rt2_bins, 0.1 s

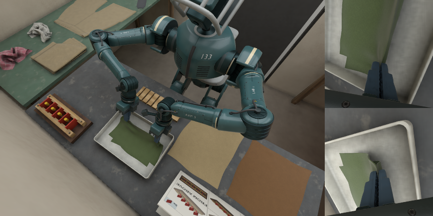R 476 -154 849, 41 0 -91, -91 0 -41, 3. L 480 41 850, 41 0 -91, -91 0 -41, 2. Base. Camera 646 223 1576, -38 -31 -87, -57 82 -4

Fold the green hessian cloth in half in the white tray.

0 125 128 125 128 128 128 242 125 128 125 128 128 128 255 128 128 128
